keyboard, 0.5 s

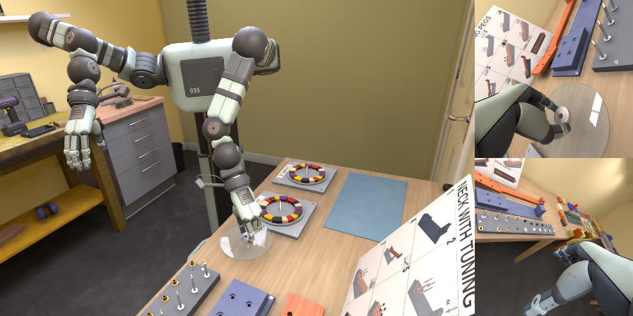R -357 254 601, 0 100 0, 1 0 -100, 81, tips 13 -10 103, 18 89 104, 3 90 105, -11 90 102. L -21 478 553, -1 100 0, -46 0 89, 12, tips 13 -22 104, 12 -57 105, 5 -36 56, -8 -34 51. Base. Camera 526, -4 43 90, 100 9 0

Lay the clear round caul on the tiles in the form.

R> w1 L> d56 r23 w74 x12 middle 0 -1 -2 ring 0 -1 -4
